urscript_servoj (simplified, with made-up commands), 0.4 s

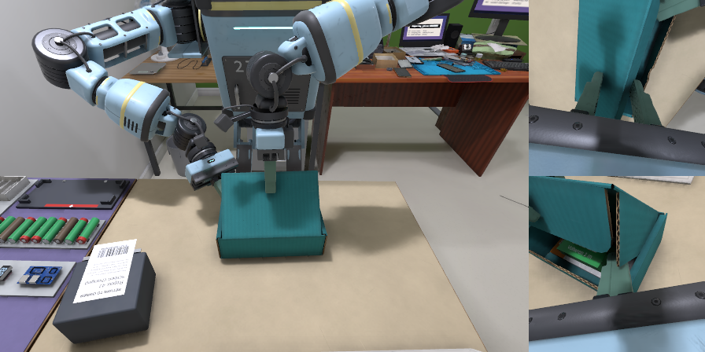R joints 111 40 -124 120 -9 -41 100, 507 -67 865, 67 55 -50, 64 -77 1, 0. L joints 134 10 -117 93 99 -66 -8, 514 16 938, 17 2 -99, -98 -6 -17, 38. Torso joints 426. Base. Camera 949 25 1293, -79 -4 -62, -4 100 -1
right: servoj([1.9407, 0.6906, -2.1577, 2.0972, -0.1544, -0.7161, 1.7538])
right: rq_move(255)
left: servoj([2.3328, 0.1659, -2.0413, 1.6164, 1.7285, -1.1435, -0.1322])
left: rq_move(168)
set_torso([0.426])
set_base([0.000, 0.000, 0.0000])

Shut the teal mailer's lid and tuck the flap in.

right: servoj([1.9409, 0.6928, -2.1569, 2.0951, -0.1504, -0.7106, 1.7563])
right: rq_move(254)
left: servoj([2.4078, 0.1215, -2.1521, 1.7708, 1.4367, -1.0364, 0.1789])
left: rq_move(184)
set_torso([0.424])
